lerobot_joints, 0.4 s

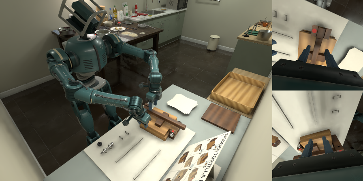R joints 88 15 -98 51 111 -73 -61, 604 -63 138, -2 33 -94, -100 -5 0, 32. L joints 84 17 -84 67 -96 92 -124, 559 86 152, -1 0 -100, -11 99 0, 48. Torso joints 467. Base. Camera 988 -548 824, -54 60 -59, 74 67 1
{"right_j1.pos": 88.5, "right_j2.pos": 14.9, "right_j3.pos": -97.9, "right_j4.pos": 50.7, "right_j5.pos": 111.4, "right_j6.pos": -72.6, "right_j7.pos": -60.8, "right_grip.pos": 29, "left_j1.pos": 84.3, "left_j2.pos": 17.2, "left_j3.pos": -84.4, "left_j4.pos": 67.3, "left_j5.pos": -96.3, "left_j6.pos": 91.7, "left_j7.pos": -124.1, "left_grip.pos": 44, "t1.pos": 467.4, "forward.pos": 0.0, "left.pos": 0.0, "turn_left.pos": 0.0}

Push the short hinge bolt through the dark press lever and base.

{"right_j1.pos": 88.5, "right_j2.pos": 14.9, "right_j3.pos": -97.9, "right_j4.pos": 50.7, "right_j5.pos": 111.4, "right_j6.pos": -72.6, "right_j7.pos": -60.8, "right_grip.pos": 29, "left_j1.pos": 86.9, "left_j2.pos": 17.3, "left_j3.pos": -83.3, "left_j4.pos": 67.5, "left_j5.pos": -94.7, "left_j6.pos": 94.6, "left_j7.pos": -123.9, "left_grip.pos": 44, "t1.pos": 467.4, "forward.pos": 0.0, "left.pos": 0.1, "turn_left.pos": 0.0}
